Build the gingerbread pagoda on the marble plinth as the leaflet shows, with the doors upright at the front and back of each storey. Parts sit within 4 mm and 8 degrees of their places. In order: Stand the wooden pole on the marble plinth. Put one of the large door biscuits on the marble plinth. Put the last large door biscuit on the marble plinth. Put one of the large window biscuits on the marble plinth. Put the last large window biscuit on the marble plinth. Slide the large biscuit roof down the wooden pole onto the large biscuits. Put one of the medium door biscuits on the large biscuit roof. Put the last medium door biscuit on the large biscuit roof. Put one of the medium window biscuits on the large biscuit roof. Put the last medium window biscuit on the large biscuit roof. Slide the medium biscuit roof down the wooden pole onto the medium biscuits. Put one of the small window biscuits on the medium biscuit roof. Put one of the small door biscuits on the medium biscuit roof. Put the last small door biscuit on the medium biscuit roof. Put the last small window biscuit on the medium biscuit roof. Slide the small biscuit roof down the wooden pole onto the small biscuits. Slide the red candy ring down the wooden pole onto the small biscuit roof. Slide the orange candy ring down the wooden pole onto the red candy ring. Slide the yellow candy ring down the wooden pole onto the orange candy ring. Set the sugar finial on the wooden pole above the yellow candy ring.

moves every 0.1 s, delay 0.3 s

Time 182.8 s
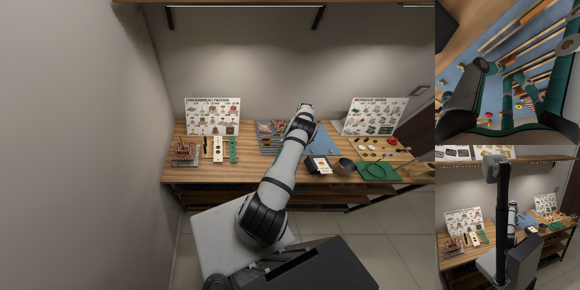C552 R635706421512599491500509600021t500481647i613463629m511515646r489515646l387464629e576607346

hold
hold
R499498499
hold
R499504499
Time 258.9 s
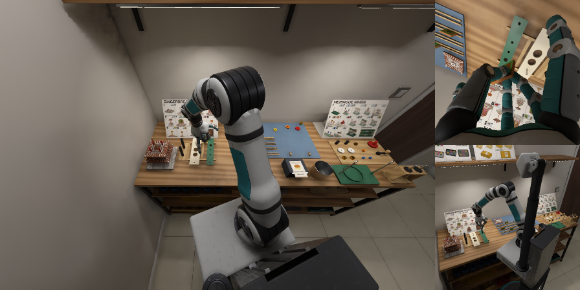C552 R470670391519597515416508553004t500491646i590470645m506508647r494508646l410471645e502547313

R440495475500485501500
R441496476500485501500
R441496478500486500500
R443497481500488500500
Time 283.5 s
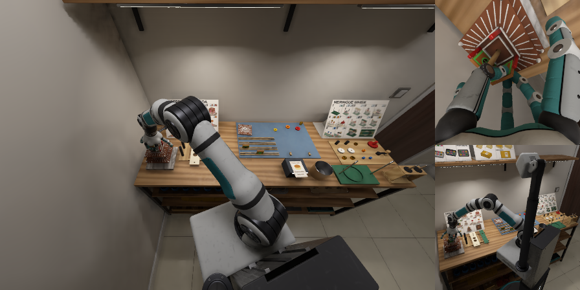C552 R400684385481598508497507400004t500490646i589471645m506507647r494508646l411471645e477569321

R502499499500500499500
hold
R501499499
hold
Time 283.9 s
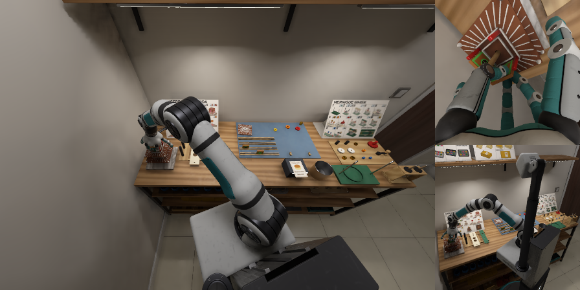C552 R400684385481598508497507400003t500490646i589471645m506507647r494508646l411471645e477570321

R501501500
R501503500
R500504499
R500503499500500499500
R501502499
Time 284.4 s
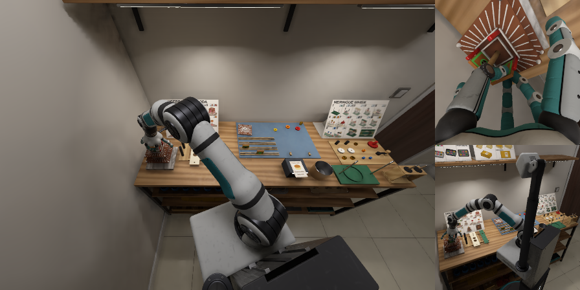C552 R400685385482598508497507400003t500490646i589471645m506507647r494508646l411471645e476570321

hold
hold
Rt501512493m494490493r505492494
Rt500502499m499498499r501499499
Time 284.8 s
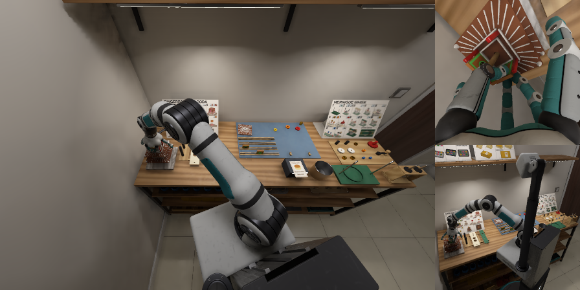C552 R399686385483598508497507400003t500490646i589471645m506507647r494508646l411471645e476571322

Rt500499500m501500500r500501500
Rm501500500
Rt500500499m501500499r500500499
Rt500499499m501501499r499501499
Rt500496500m502503500r498503500
Rt500495500i511496494m503505500l489496494
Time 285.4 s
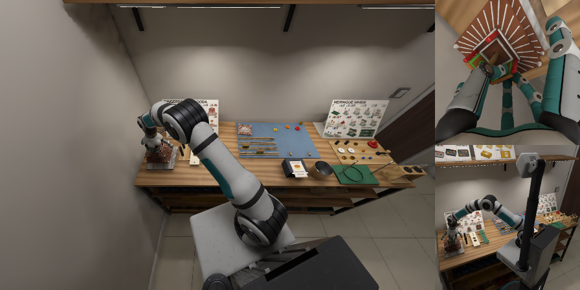C552 R399686385483598508497507400007t500488647i589471645m507509647r493509647l411471645e476571322

Ri513496492r498503501l484495491
Rt500499500i513496492m501502500l484495490
Ri512496491l488496491
Rl491497492
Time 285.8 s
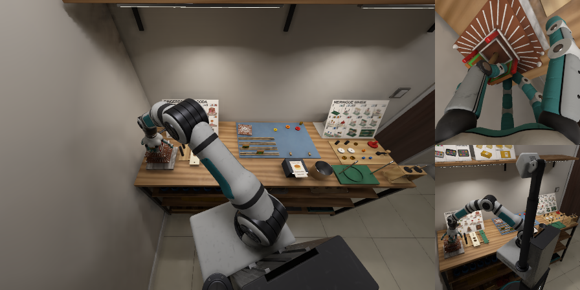C552 R400687385483598507497507400015t500484646i594470643m509512647r491512646l406469643e476571322

Ri507497495
Ri504498497
Ri504499497l498499498
R501494499t500498500m501502500r499502500
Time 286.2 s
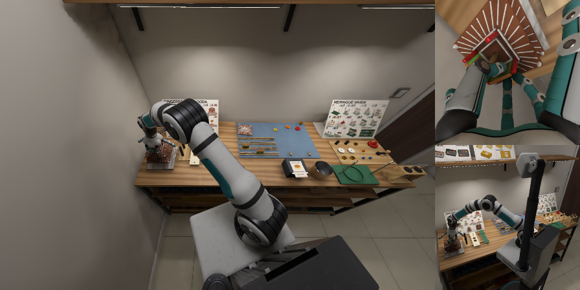C552 R400687385483598507497507400017t500484646i608465633m510513647r490513647l390465632e476571322

R502482498i503499497
R504470495500503500500i501499499
R507465490499510499500
R516467486498518498500i501500499
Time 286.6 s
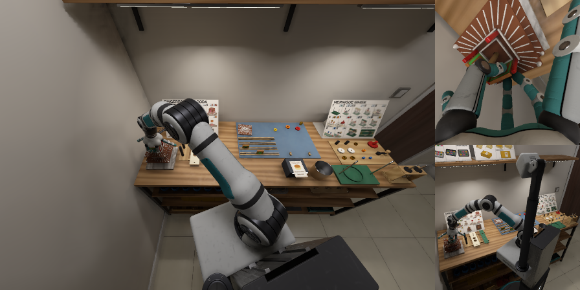C552 R400685384483598507497507400019t500483646i612464630m511514647r490514647l388464629e476570321

R533470485497525498500i501500499
R549475487497529498500
R560483492498531498500
R564492497498531498500
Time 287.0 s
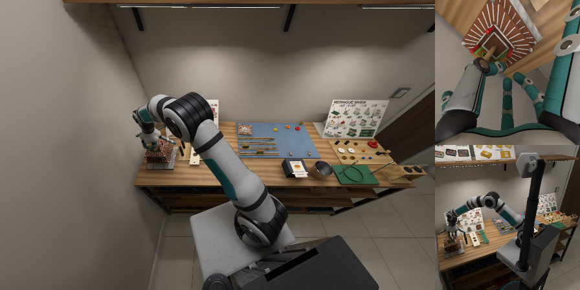C552 R403673381485599508483506402021t500482646i612463630m511515647r489515647l388463629e480563317

R565500501498531498500
R566506504498531498500
R566509506499531498500
R566511507499530498500
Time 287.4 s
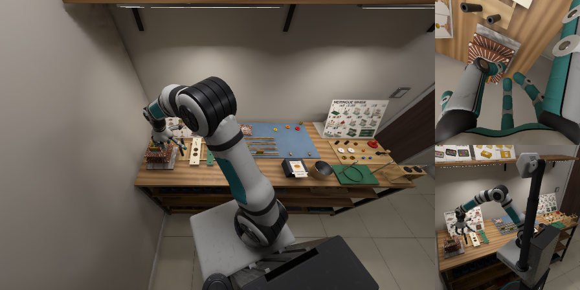C552 R429666378492599511438503422021t500482646i611464631m511515647r489515647l388463629e496548309

R564513507500530498500
R563514508500530498500
R560514509500529498500
R558514509500529498500
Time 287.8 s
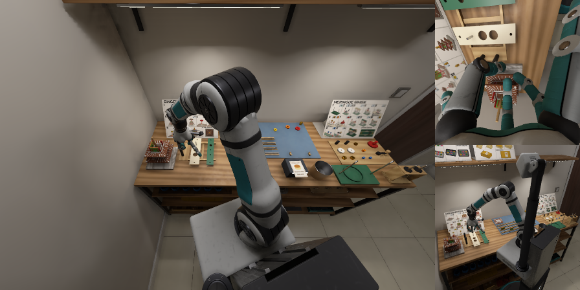C552 R457671381499599511410504457021t500482646i611464631m511515647r489515647l388463629e505544309

R555515509500528498500
R554515508500527498500
R552514509501527498500
R551514509501527498500
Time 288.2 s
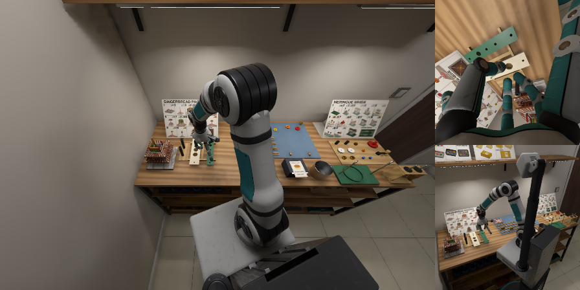C552 R479676384505599510400505494021t500482646i611464631m511515647r489515647l388463629e510544311

R549514509501526499500
R548514509501525499500
R547514509500524498500
R546514509500523498500
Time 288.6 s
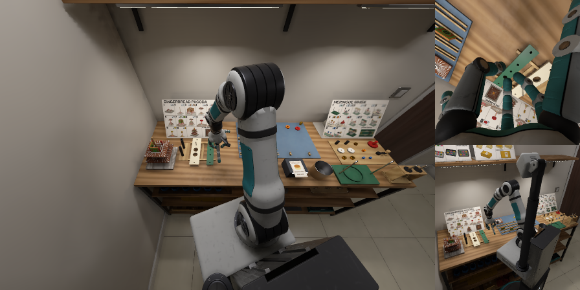C552 R503684388511599507408507538021t500482646i611464631m511515647r489515647l388463629e517547319

R545513509501523498500
R544513508501523498500
R542512508501522498500
R542513508501521498500
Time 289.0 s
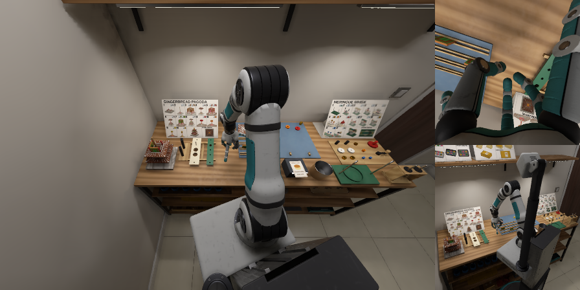C552 R523690392514599502427509568021t500482646i611464631m511515647r489515647l388463629e524551326

R541512508501520498500
R540512508501520498500
R539512508501519498500
R539512507501518498500
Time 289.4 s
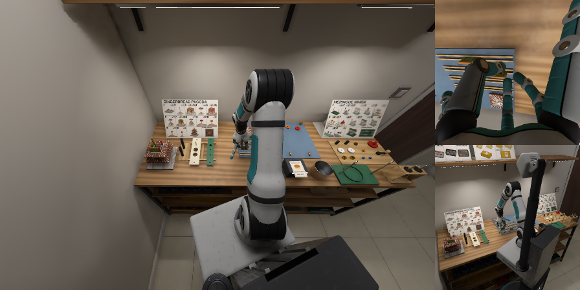C552 R541696396517599498453509588021t500482646i611464631m511515647r489515647l388463629e531556333

R538512507501518497500
R536511507501518497500
R533510507501516498500
R526508505501512499500
